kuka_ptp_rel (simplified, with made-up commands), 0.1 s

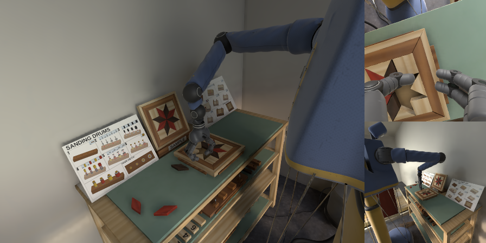R joints 87 27 -113 117 -69 -14 123, 577 -61 77, 0 0 -100, 57 82 0, 43, tips 0 -34 159, 15 32 160, -15 32 161. Torso joints 883. Camera 132 752 773, 49 -74 -46, -86 -51 -10

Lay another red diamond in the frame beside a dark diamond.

PTP_REL {A1 -0.20, A2 -2.52, A3 0.68, A4 -2.32, A5 -0.27, A6 0.75, A7 0.26}
